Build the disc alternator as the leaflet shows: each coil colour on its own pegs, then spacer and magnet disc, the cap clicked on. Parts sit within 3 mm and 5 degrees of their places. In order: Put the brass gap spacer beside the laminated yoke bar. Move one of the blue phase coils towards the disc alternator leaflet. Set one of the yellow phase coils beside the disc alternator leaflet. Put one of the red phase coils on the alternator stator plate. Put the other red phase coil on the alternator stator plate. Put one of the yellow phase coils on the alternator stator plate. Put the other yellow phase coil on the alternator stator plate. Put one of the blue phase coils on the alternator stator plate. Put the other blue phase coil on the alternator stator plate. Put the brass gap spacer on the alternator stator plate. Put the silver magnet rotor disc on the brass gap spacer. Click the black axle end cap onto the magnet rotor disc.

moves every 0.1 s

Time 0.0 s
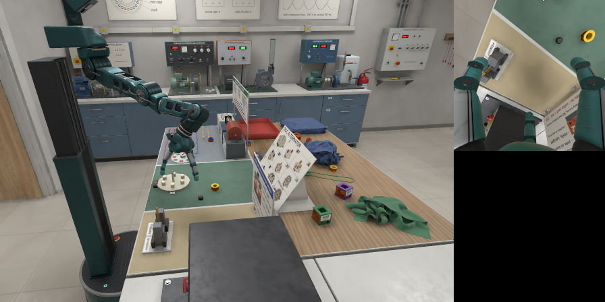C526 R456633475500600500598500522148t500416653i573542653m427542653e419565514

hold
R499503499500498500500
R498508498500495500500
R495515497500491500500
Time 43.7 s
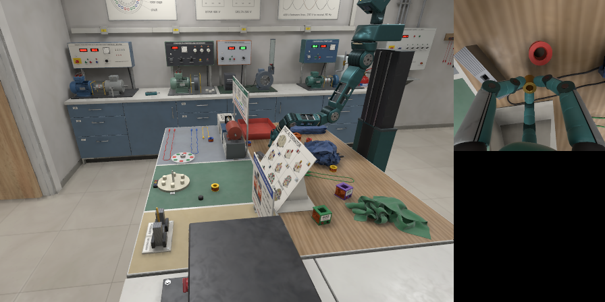C526 R576681610500600500582500442018t500484652i515509652m485509652e654621621

R499516500
R500511500
R500507500
hold
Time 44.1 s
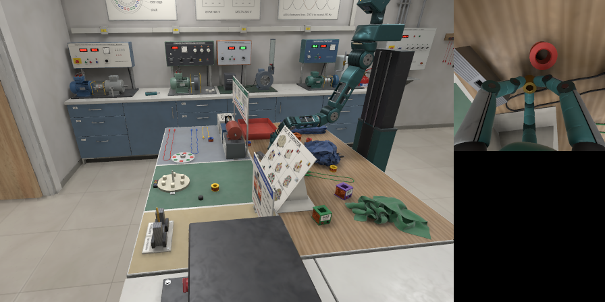C526 R576686610500600500582500442018t500484652i515509652m485509652e653621621

hold
hold
Rt500510495i486492492m514492492
Rt500501500i499500500m501500500
R500498500t500499500i501500500m499500500
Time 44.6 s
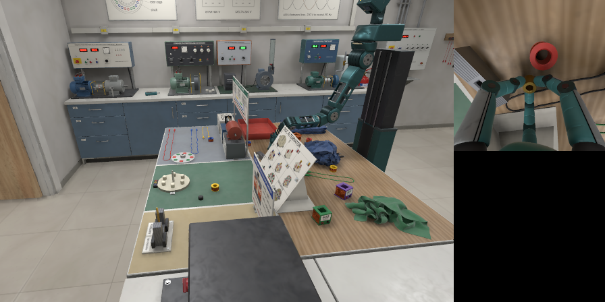C526 R576686610500600500582500442019t500483652i516509653m484509653e653621621

R501496500t500499500i501501500m499501500
R501490500t500498499i501501499m499501499
R502480500t500498499i502501499m498501499
R506468500t500491500i507504500m493504500
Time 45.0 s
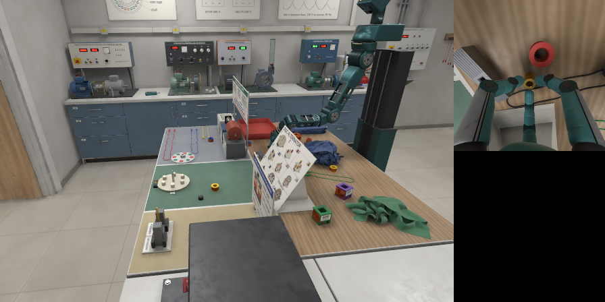C526 R577681610500600500582500442024t500480652i518510652m483510652e654621621

R512459500499499500500t500486500i511507500m489507500
R522455501497497500500i510506500m490506500
R533457501496495500500t500494500
R543464500495494499500
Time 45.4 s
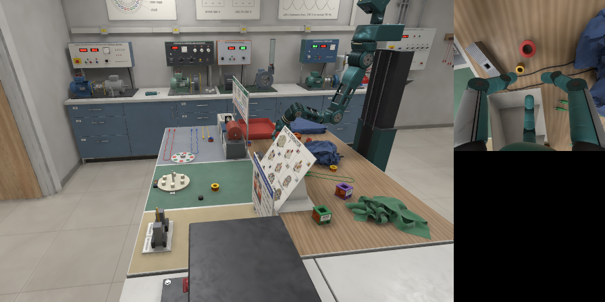C526 R585664610499600496584499445049t500467652i528516652m472516652e661624623

R549470497494494499500
R551475492493493499500
R551478487493493499500
R550482480494493498500
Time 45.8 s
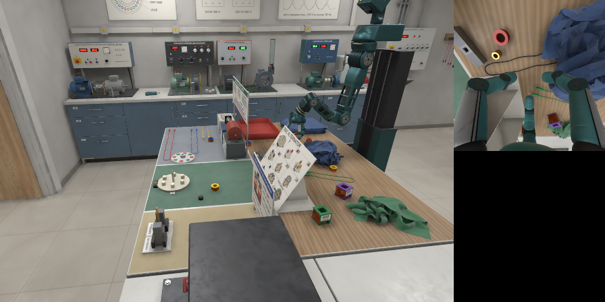C526 R606652607499599487588495454051t500466652i529517652m471517652e674628627

R549486474495493498500
R547490469495493498500
R547494466495493497500
R546499465495495497500
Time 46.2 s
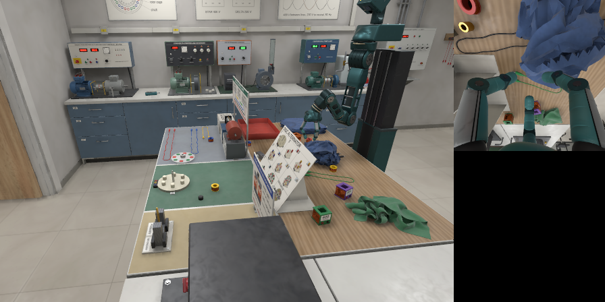C526 R626648595503598481593490463051t500466652i529517652m471517652e684629629

R545503465495496498500
R545507465495497498500
R546511465496498498500
R546516467496499498500
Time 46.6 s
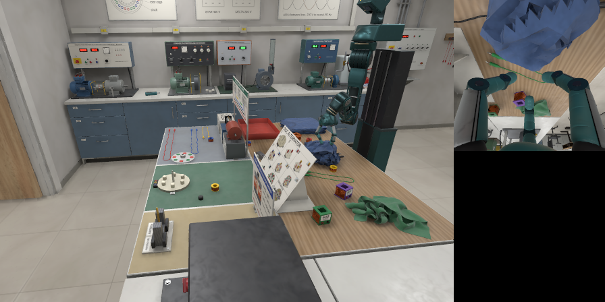C526 R645650581505597475594487468051t500466652i529517652m471517652e689629634

R544521469497500497500
R542528473497502497500
R541534477498504497500
R536538483499506497500
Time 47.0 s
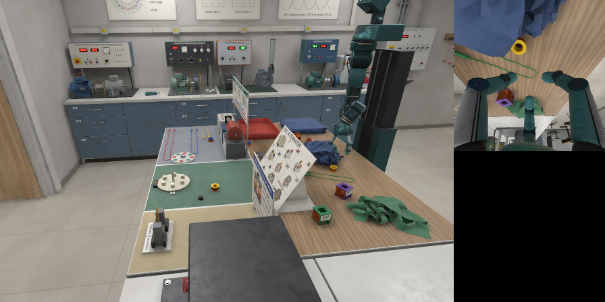C526 R663660570507596472593483466051t500466652i529517652m471517652e690629638

R529538489500507496500
R521533494501507496500
R514524498501505497500
R507513499500503499500
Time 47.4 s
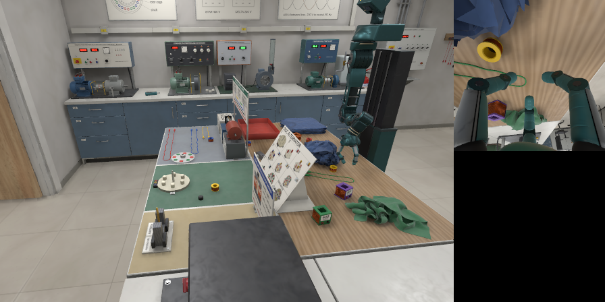C526 R672674567509596472588480458051t500466652i529517652m471517652e689629640

hold
hold
hold
Rt500481501
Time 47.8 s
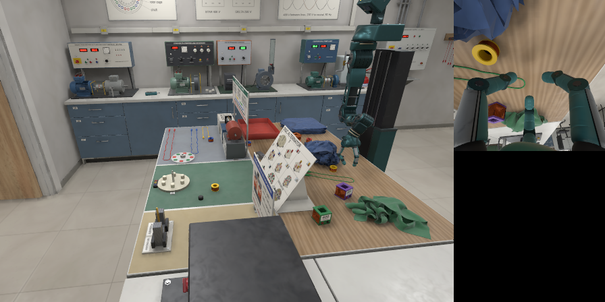C526 R673675567508596472588480457051t500466652i529517652m471517652e689629640

hold
Rt500481501
Rt500488500
Rt500492501
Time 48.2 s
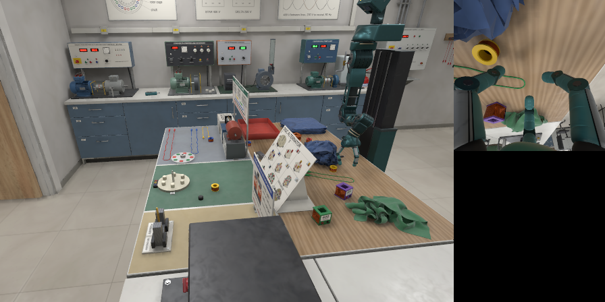C526 R673675567508596472588480457067t500443653i529517652m471517652e689629640

Rt500493501
Rt500495501
Rt500494500
Rt500494500
